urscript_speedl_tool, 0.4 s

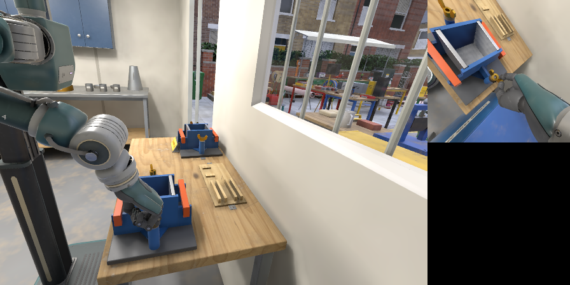R -156 354 341, -28 94 -19, 78 34 53, 0, tips 32 78 94, 32 113 120, 5 40 64, -10 38 59, -22 37 54. Base. Camera 478, 2 38 93, 100 -6 0

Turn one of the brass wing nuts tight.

speedl(in_tool([0.073, -0.028, 0.011, 0.00, 0.00, 0.00]), a=5)
rq_move(255)
set_thumb([0.000, 0.000, 0.000])
set_index([-0.006, 0.000, -0.001])
set_middle([0.000, 0.000, 0.000])
set_ring([0.000, 0.000, 0.000])
set_little([0.000, 0.000, 0.000])
set_base([0.001, -0.001, -0.004])
